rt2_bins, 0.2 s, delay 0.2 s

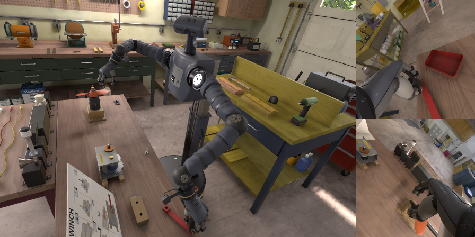R 503 -184 293, 0 0 -100, 95 31 0, 45, tips 15 17 124, 24 77 125, 6 77 125, -9 40 66, -22 39 59. L 359 707 49, 1 -2 -100, 36 -93 2, 18, tips 15 -27 125, 24 -60 125, 6 -60 125, -10 -41 59, -21 -40 54. Base. Camera 678 1021 821, -43 -73 -54, -89 45 11

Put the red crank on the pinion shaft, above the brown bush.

0 128 128 128 128 128 128 136 128 128 128 128 128 128 128 128 128 128 128 128 128 128 128 138 106 141 128 128 101 247 128 127 127 128 128 128 128 128 128 127 127 127 128 127 127 128 128 128
